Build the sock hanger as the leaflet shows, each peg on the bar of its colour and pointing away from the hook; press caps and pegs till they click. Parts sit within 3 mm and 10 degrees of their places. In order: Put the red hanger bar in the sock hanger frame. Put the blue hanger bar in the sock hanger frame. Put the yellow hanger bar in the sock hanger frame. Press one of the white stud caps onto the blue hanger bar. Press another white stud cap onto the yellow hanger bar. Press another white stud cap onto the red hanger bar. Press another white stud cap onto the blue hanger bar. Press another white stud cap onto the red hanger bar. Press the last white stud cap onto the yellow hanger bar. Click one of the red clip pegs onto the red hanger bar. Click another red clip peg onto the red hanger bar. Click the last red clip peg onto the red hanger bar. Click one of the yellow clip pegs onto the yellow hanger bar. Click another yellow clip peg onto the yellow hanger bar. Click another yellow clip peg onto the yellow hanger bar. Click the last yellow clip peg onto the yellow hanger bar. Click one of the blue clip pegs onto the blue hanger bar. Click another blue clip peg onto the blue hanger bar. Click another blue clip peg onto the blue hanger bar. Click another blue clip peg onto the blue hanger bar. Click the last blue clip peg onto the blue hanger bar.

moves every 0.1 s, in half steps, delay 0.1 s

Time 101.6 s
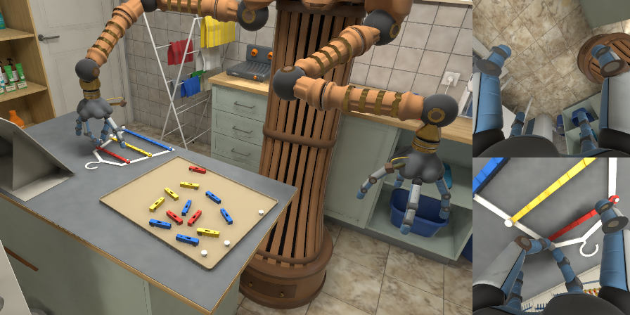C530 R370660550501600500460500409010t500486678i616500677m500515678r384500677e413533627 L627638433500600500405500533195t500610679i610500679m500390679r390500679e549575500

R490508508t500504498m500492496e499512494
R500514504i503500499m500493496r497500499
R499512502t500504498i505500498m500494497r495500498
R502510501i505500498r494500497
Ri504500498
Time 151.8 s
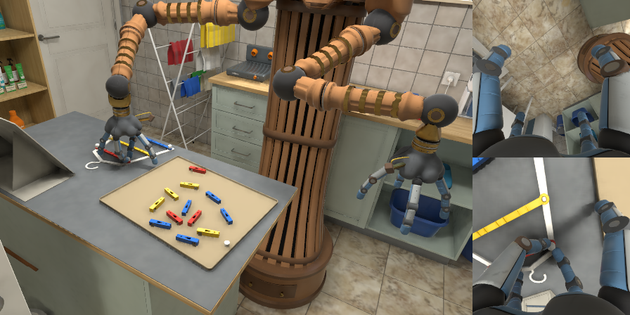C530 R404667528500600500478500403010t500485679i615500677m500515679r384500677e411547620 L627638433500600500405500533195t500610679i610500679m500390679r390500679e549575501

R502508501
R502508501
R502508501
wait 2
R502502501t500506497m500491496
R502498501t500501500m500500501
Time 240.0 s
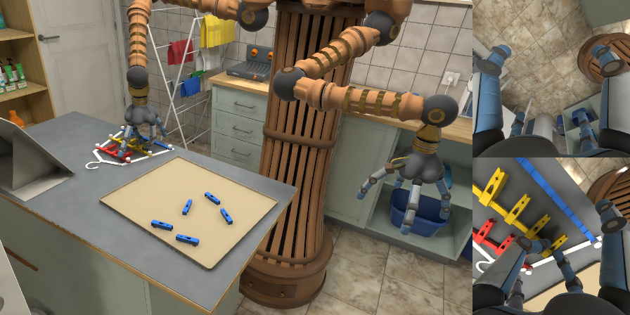C530 R415665552500600500584500445008t500487678i617500677m500514678r374500673e414524630 L627638433500600500405500533195t500610679i610500679m500390679r390500679e549576500

hold
hold
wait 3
R503502502
R503506502500502500500
R503510502
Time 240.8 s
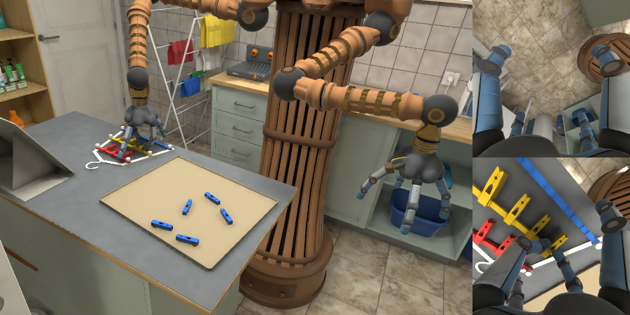C530 R415666552500600500584500445008t500487678i617500677m500514678r374500673e414525630 L627638433500600500405500533195t500610679i610500679m500390679r390500679e549576500

R503512502
R503510502
R503508502
R503508502
R502508501
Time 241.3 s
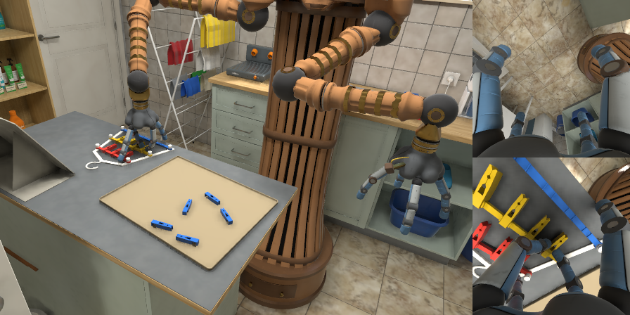C530 R415669552500600500583500445008t500487678i617500677m500514678r374500673e414528630 L627638433500600500405500533195t500610679i610500679m500390679r390500679e549576500

R502506501
hold
hold
Rt500508496m500489494r498500499
R502498501t500499500m500499500r499500500
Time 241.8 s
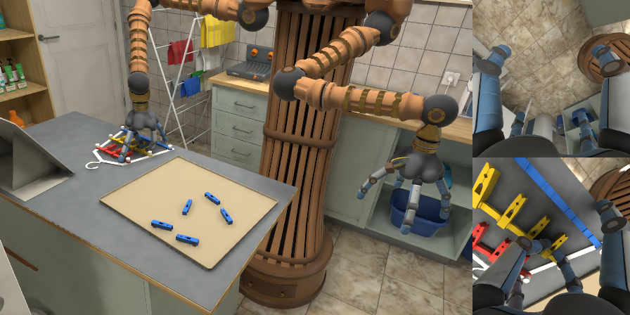C530 R415670552500600500583500445008t500487678i617500677m500514678r374500673e414529629 L627638433500600500405500533195t500610679i610500679m500390679r390500679e549576500

Rm500501500
R503496502t500498500m500501500
R503494502m500502499
R503490502t500497500i502500499m500502500r499500499
R504474500500502500500m500503499e501482498
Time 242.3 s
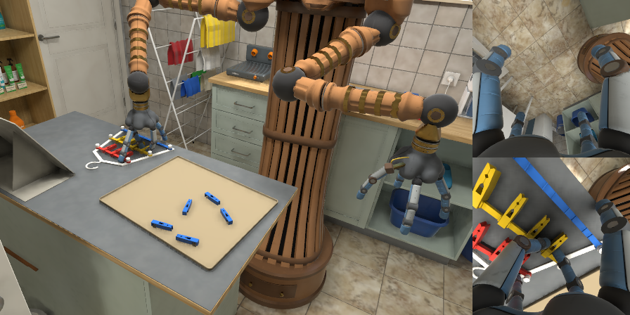C530 R415670552500600500583500445013t500484678i617500677m500517678r374500673e414529630 L627638433500600500405500533195t500610679i610500679m500390679r390500679e549576500

R507460497500504500500i507500497m500502500r495500497e502470497
R515454488500508500500t500498500i516500491r488500492e501470494
R527458476500514500500i517500490m500501501r482500487e499480483
R540472462500524500500i519500487r488500491e493498465
R553490448500536500500i514500490
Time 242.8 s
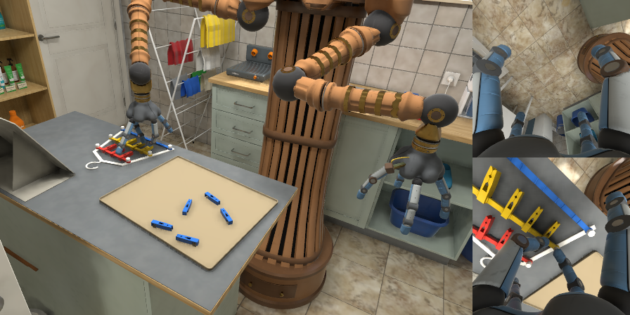C530 R419660549500600500578500437019t500481678i633500668m500519678r365500666e414522629 L627638433500600500405500533195t500610679i610500679m500390679r390500679e549576500

R568498432500546500500i509500492r495500496
R578500421500552500500t500499500i504500496
R586498415500556500500i504500496r495500496e485548415
R589498414500558500500i503500497r495500496e489548404
R590498412500558500500i503500497r495500495e494552400
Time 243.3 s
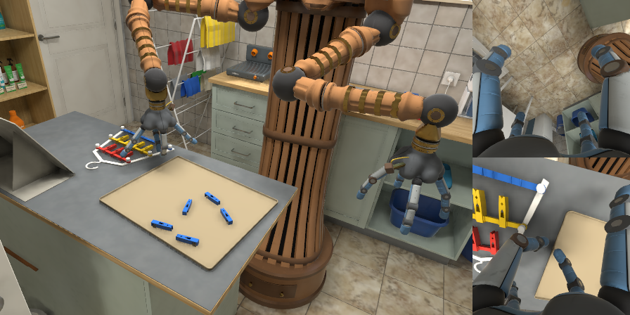C530 R439659528500600500540500408020t500480678i641500662m500520679r359500662e410530612 L627638433500600500405500533195t500610679i610500679m500390679r390500679e549576500

R590498412500558500500e499554400
R589498414499560502500i503500497r496500496e506558400
R590498412497560501500i503500497r497500497e514554395
R590498412498558499500i503500497r497500497e520550392
R590498412498558499500
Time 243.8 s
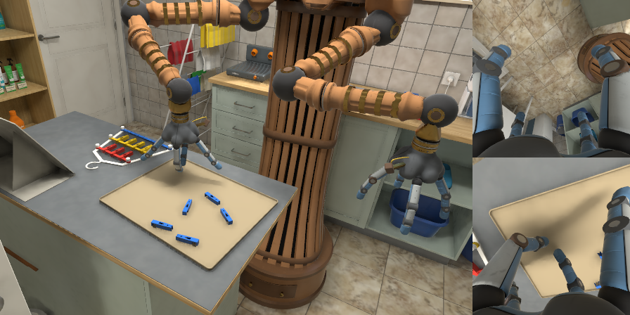C530 R463659503500600500484500401021t500480678i638500665m500520679r359500662e411544585 L627638433500600500405500533195t500610679i610500679m500390679r390500679e549576501

R586498415500556500500i505500496r497500497
R583498420499554502500i506500495r494500495e537544403
R574500431497548501500e538536417
R559498443497540501500i505500496r493500493e534532434
R543498461498528499500i505500496r497500497e527524453
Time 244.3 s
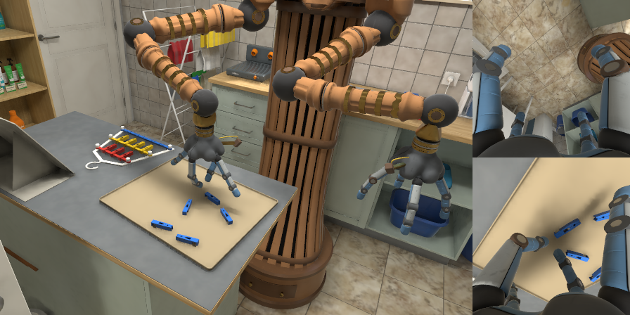C530 R484659481500600501438501422021t500480678i639500663m500520679r356500659e420556558 L627638433500600500405500533195t500610679i610500679m500390679r390500679e549576501

R530498474498518499500i505500496r498500498e517512468
R516502486497510501500i504500496r496500496
R509506494
R506506499i503500497r496500496
R503506502500500500500i503500497r497500497
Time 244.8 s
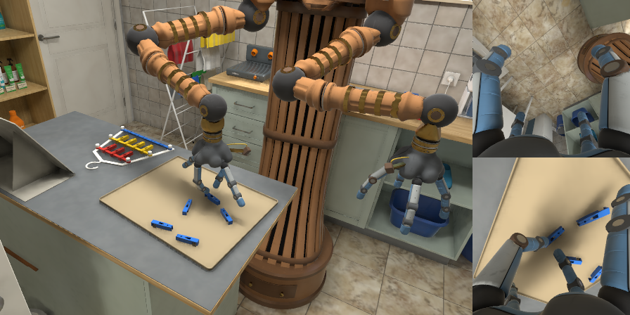C530 R490660475500600500429500430021t500480678i642500661m500520679r357500660e424559550 L627638433500600500405500533195t500610679i610500679m500390679r390500679e549576501

hold
Rr497500497
Ri503500497r497500497
hold
Ri503500497
Ri503500497r497500497
Ri503500497
Ri503500497
Ri503500497r497500497
hold
Rr497500497
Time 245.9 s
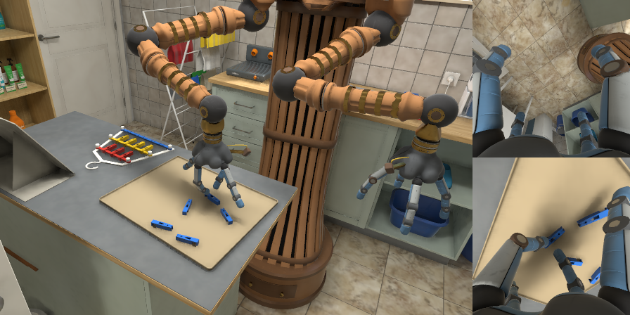C530 R490661475500600500429500430021t500480678i637500665m500520679r360500663e424560550 L627638433500600500405500533195t500610679i610500679m500390679r390500679e549576501

R502502501r494500495
R502514501i506500495
R502528501r495500496
R502532501r497500497
R502526501i505500496
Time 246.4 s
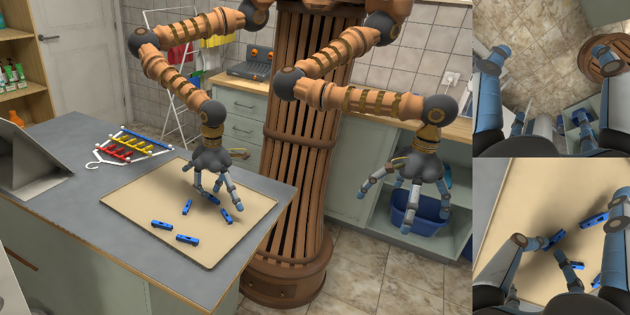C530 R490666475500600500429500430021t500480678i639500664m500520679r355500659e425563550 L627638433500600500405500533195t500610679i610500679m500390679r390500679e549576501

R503516502i505500496
R503510502i505500496
Ri504500496
hold
Rt500502500m500498500
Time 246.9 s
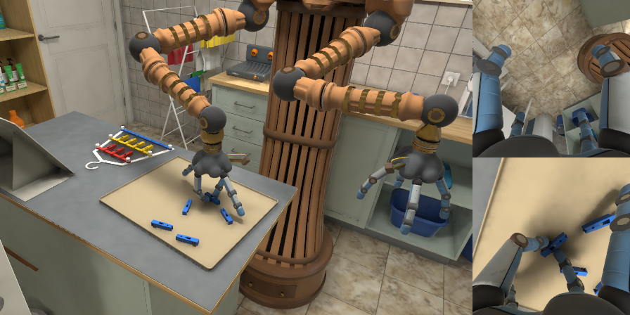C530 R490670475500600500429500430021t500480678i644500659m500520679r354500658e425566550 L627638433500600500405500533195t500610679i610500679m500390679r390500679e549576501

Rt500504500m500496500
Rm500496500
Rt500504500m500495500
Rt500504500m500495500
Rt500504500m500495500
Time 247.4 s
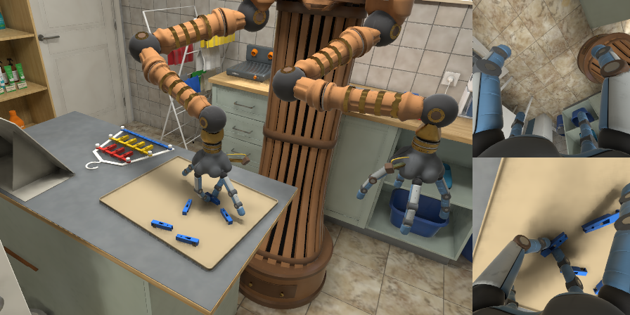C530 R490669475500600500429500430012t500484679i646500658m500516679r354500658e425566550 L627638433500600500405500533195t500610679i610500679m500390679r390500679e549576501

Rt500504497i498500502m500492495r502500502
Rt500510493i494500505m500484489r508500506
Rt500515490i492500506m500477484
Ri492500506m500479486r508500506
Ri492500506r508500506
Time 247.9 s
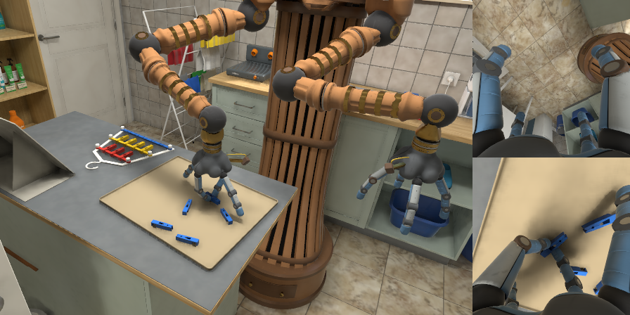C530 R490669475500600500429500430008t500485678i639500663m500513678r362500663e425566550 L627638433500600500405500533195t500610679i610500679m500390679r390500679e549576501

Ri492500505r508500505
Ri492500505r508500505
R502496501i492500505r508500505
R502480501i492500505r508500505e498484496
R499462506i492500504r508500504
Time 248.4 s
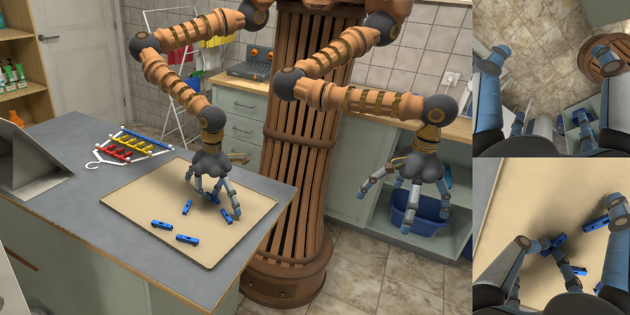C530 R490669475500600500429500430008t500485678i628500670m500513678r373500671e425566550 L627638433500600500405500533195t500610679i610500679m500390679r390500679e549576501

R492452516500494500500t500515491i492500504r508500504
R482456529500488500500i493500504r507500504
R466472543500482500500
R451490559500474500500i496500502r503500502e470474559
R438498577500466500500e466470578
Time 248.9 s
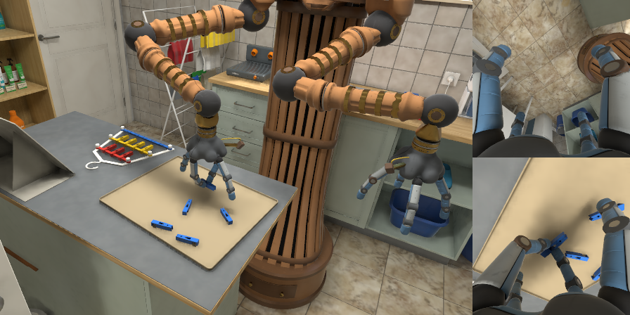C530 R483659483500600500437500423008t500485678i618500676m501513678r383500677e420558557 L627638433500600500405500533195t500610679i610500679m500390679r390500679e549576501

R429500590502462501500e463464593
R422498598503460499500e468460600
R420498601503458499500e474458606
R420498601502458501500e479458612
R420498601500458500500e488452610
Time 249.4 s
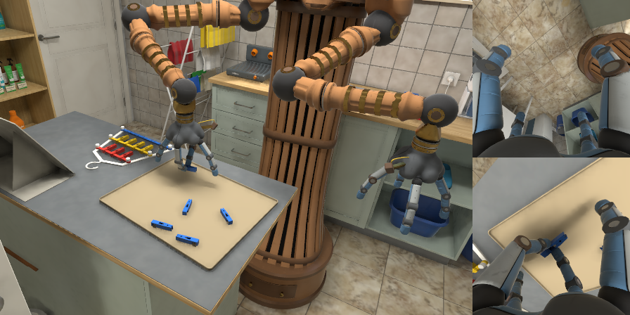C530 R462660508500600500470500404008t500485678i615500677m501513678r384500677e411547585 L627638433500600500405500533195t500610679i610500679m500390679r390500679e549576501

R419498600500458500500e496448604
R419498600502458501500e502450603
R420498601502456501500e509448595
R419498603502456501500e515450592
R419498600502458501500e519448583
